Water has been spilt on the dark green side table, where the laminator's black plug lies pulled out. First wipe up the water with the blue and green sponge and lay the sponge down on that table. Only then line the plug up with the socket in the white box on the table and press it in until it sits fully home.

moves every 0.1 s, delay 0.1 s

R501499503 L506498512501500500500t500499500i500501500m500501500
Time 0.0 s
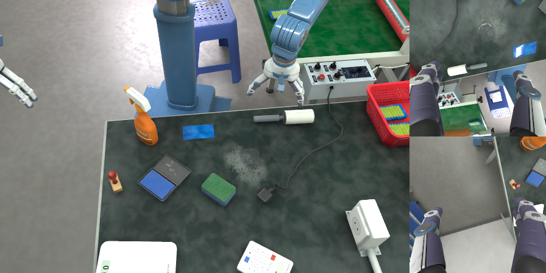C555 R375665399500600500598500479126t500425646i512574647m488574647e392582480 L553692423503600505402502521126t500575645i512426647m488426647e590615494

L506493509501499501500t500488500i500512500m500512500
L504498509501498500500
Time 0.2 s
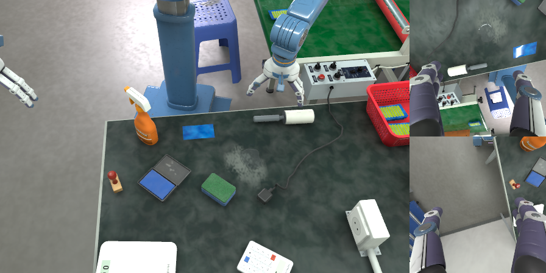C555 R375665399500600500598500479126t500425646i512574647m488574647e392582481 L553691422503600505402502521126t500574646i512427647m488427647e590615493

L500498505499495500500t500490499i500510499m500510499
L496497501499492499500t500495501i500503501m500503501
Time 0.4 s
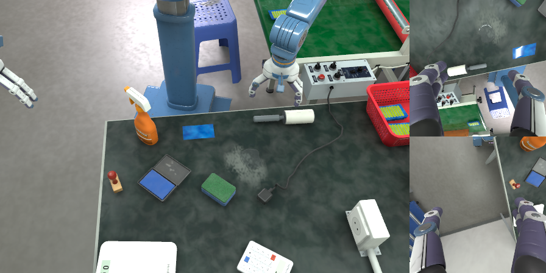C555 R375665399500600501598500479126t500425646i512574647m488574647e392582480 L552691421503600505402502520110t500564646i512437647m488437647e589611492

L492496495498488499500t500501500i500502500m500502500
L487495489497485499500t500501500
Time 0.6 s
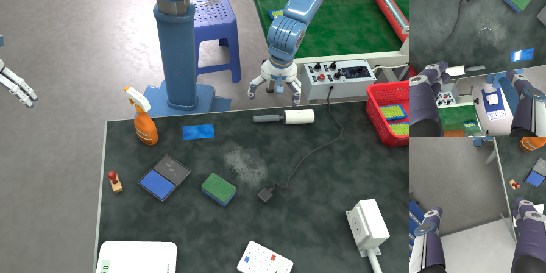C555 R375665399500600500598500479126t500425646i512574647m488574647e392582480 L551690419504600504401503513106t500562646i512439647m488439647e586604490

L483494484496482499500t500499499
L482494481495482498500t500490501i500507501m500507501
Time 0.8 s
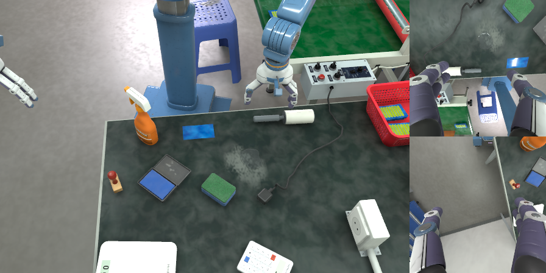C555 R375665399500600500598500479126t500425646i512574647m488574647e392582480 L547690415504600502400504502105t500563646i512440647m488440647e578594485

L482494481495482498500t500499500i500501500m500501500
L482494481495481498500i500498500m500498500
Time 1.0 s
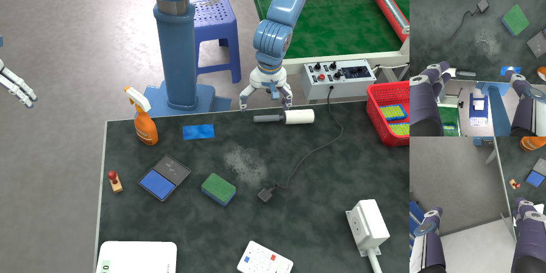C555 R375665399500600500598500479126t500425646i512574647m488574647e392582480 L543689410506600499401506489097t500558646i512443647m488443647e569586479

L482493480495481499500
L481493479495481499500
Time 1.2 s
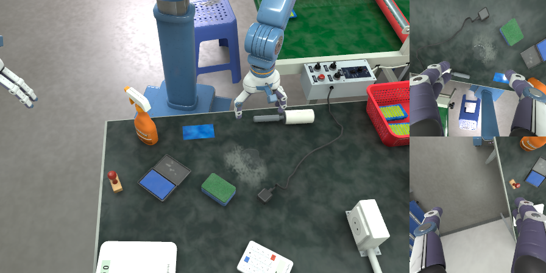C555 R375665399500600500598500479126t500425646i512574647m488574647e392582480 L538688405508600497403507476102t500560646i512441647m488441647e559581474

L480494478495481498500
L480494479496481498500
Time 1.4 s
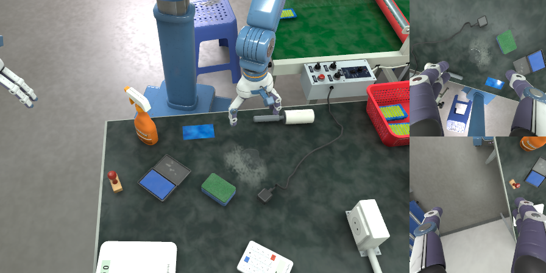C555 R375665399500600500598500479126t500425646i512574647m488574647e392582480 L534686400510599495408507463104t500561646i512440647m488440647e550577470

L480494479496481498500
L481494479495481498500
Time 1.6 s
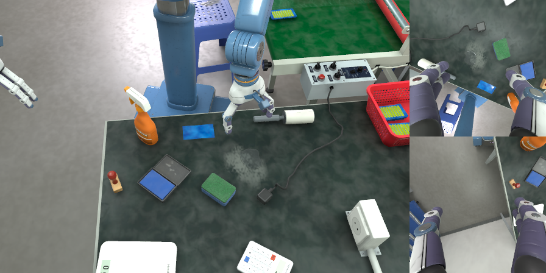C555 R375665399500600500598500479126t500425646i512574647m488574647e392582480 L529685395512599493414508450104t500561646i512440647m488440647e541576466

L482494479495482498500
L482494480495483499500
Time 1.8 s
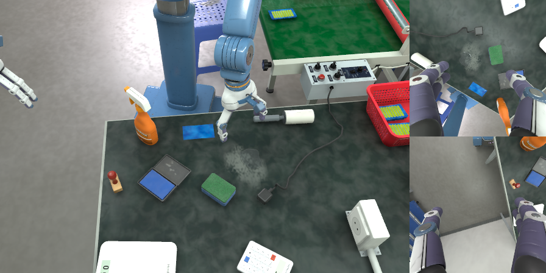C555 R375665399500600500598500479126t500425646i512574647m488574647e392582480 L525685390515598492421507439104t500561646i512440647m488440647e532576463

L484494482496485499500
L487495485497487499500
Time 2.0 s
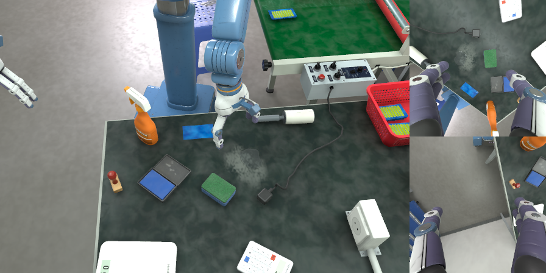C555 R375665399500600500598500479126t500425646i512574647m488574647e392582480 L521684385517598491429506430104t500561646i512440647m488440647e525577461

L491496490497490499500
L495497494498493499500
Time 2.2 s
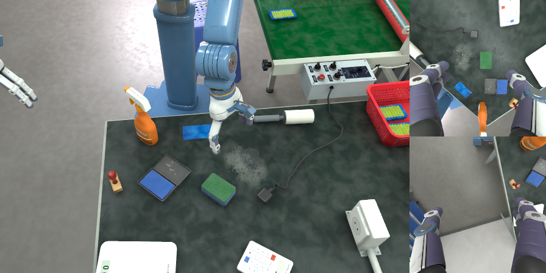C555 R375665399500600500598500479126t500425646i512574647m488574647e392582480 L518683382519598491436505424104t500561646i512440647m488440647e521578459

L498498498499496500500
hold
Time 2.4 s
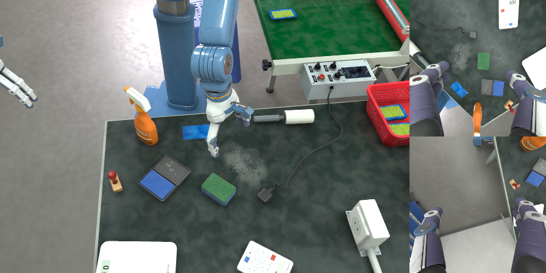C555 R375665399500600500598500479126t500425646i512574647m488574647e392582480 L517683380520598491439505421104t500561646i512440647m488440647e518579458

hold
hold
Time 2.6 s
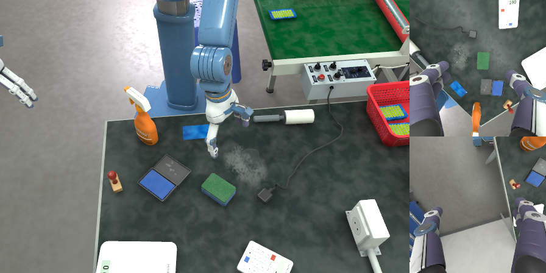C555 R375665399500600500598500479126t500425646i512574647m488574647e392582480 L517683380519598491439504421104t500561646i512440647m488440647e518579457

hold
hold
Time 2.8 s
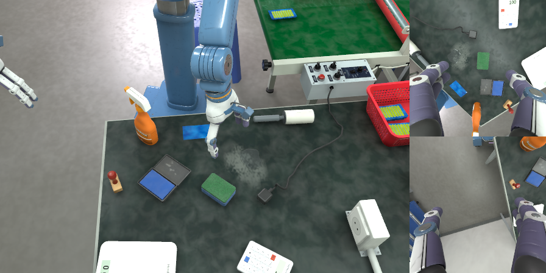C555 R375665399500600500598500479126t500425646i512574647m488574647e392582480 L517683380519598491439504421104t500561646i512440647m488440647e518579458

L503497504
hold
